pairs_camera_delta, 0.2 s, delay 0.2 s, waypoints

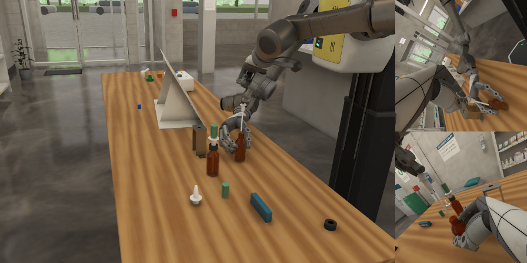R 139 46 1072, 26 76 -60, -95 10 -28, 31, tips 14 25 134, 24 71 135, 7 73 135, -11 71 131. L 144 -105 1010, -37 83 42, -6 43 -90, 0, tips 17 -40 134, 18 -58 136, 7 -47 73, -11 -45 65. Base. Camera 500, 1 -93 -38

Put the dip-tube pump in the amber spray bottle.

R: position x=+0 y=+3 z=+2 rotation rx=+0.1 ry=+0.1 rz=-0.3 grip=-15 thumb thumb_x=+3 thumb_y=+32 thumb_z=-11 index index_x=-2 index_y=-17 index_z=-6 middle middle_x=+0 middle_y=-11 middle_z=-3 ring ring_x=+0 ring_y=-5 ring_z=-1 | L: position x=+1 y=+5 z=+1 rotation rx=-0.1 ry=+0.5 rz=-0.3 thumb thumb_x=+1 thumb_y=-5 thumb_z=-1 index index_x=+1 index_y=+7 index_z=-2 middle middle_x=+0 middle_y=+0 middle_z=+1 ring ring_x=+0 ring_y=+0 ring_z=+0 | base forward=+0 left=+0 turn_left=+0.0
